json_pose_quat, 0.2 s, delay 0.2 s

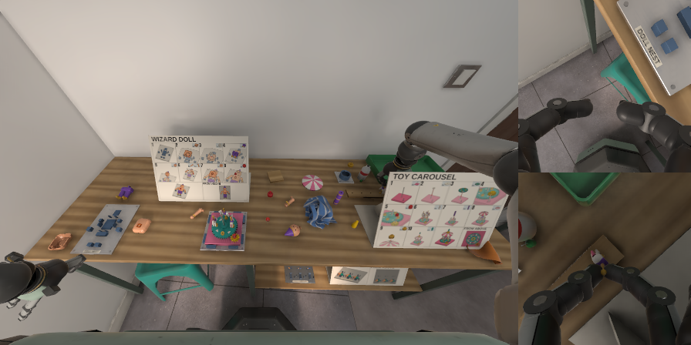R 636 -578 77, 13 -21 -97, -66 -75 8, 0, tips 0 -10 144, 23 94 137, 0 6 146, -23 91 138. L 275 598 72, 26 36 -89, 82 -58 1, 20, tips 0 20 129, 23 -103 129, 0 -18 130, -23 -103 129. Base. Head 0 46. Camera 134 0 677, 69 0 -72, 0 -100 0
{"right": {"position": [0.636, -0.578, 0.077], "rotation": [0.080, 0.931, -0.344, 0.097], "gripper": 0.000, "thumb": [0.000, -0.010, 0.144], "index": [0.023, 0.094, 0.137], "middle": [0.000, 0.006, 0.146], "ring": [-0.023, 0.091, 0.138]}, "left": {"position": [0.275, 0.598, 0.072], "rotation": [0.104, -0.864, -0.447, -0.206], "gripper": 0.020, "thumb": [0.000, 0.020, 0.129], "index": [0.023, -0.103, 0.129], "middle": [0.000, -0.018, 0.130], "ring": [-0.023, -0.103, 0.129]}, "base": [0.000, 0.000, 0.000], "head": [0.000, 0.802]}

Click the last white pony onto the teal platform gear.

{"right": {"position": [0.636, -0.578, 0.087], "thumb": [0.000, -0.006, 0.143], "index": [0.023, 0.084, 0.142], "middle": [0.000, -0.001, 0.144], "ring": [-0.023, 0.085, 0.142]}, "left": {"gripper": 0.021, "thumb": [0.000, 0.021, 0.129], "index": [0.023, -0.102, 0.130]}}
